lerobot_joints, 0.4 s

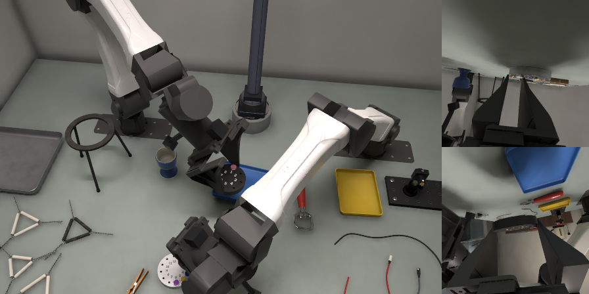R joints 45 -17 133 18 71 -18, 265 -33 108, 25 71 -66, -95 33 -1, 69. L joints 36 54 56 58 38 -76, 416 -92 24, -36 -71 -61, 89 -46 2, 22. Camera 734 20 769, -63 -9 -77, -13 99 -1
{"right_j1.pos": 45.4, "right_j2.pos": -16.9, "right_j3.pos": 132.8, "right_j4.pos": 18.1, "right_j5.pos": 71.4, "right_j6.pos": -17.9, "right_grip.pos": 92, "left_j1.pos": 36.1, "left_j2.pos": 53.9, "left_j3.pos": 55.8, "left_j4.pos": 58.2, "left_j5.pos": 38.3, "left_j6.pos": -76.2, "left_grip.pos": 30}

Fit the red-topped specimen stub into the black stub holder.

{"right_j1.pos": 45.4, "right_j2.pos": -16.9, "right_j3.pos": 132.8, "right_j4.pos": 18.1, "right_j5.pos": 71.4, "right_j6.pos": -17.9, "right_grip.pos": 79, "left_j1.pos": 36.0, "left_j2.pos": 52.9, "left_j3.pos": 57.5, "left_j4.pos": 58.4, "left_j5.pos": 38.0, "left_j6.pos": -76.2, "left_grip.pos": 30}
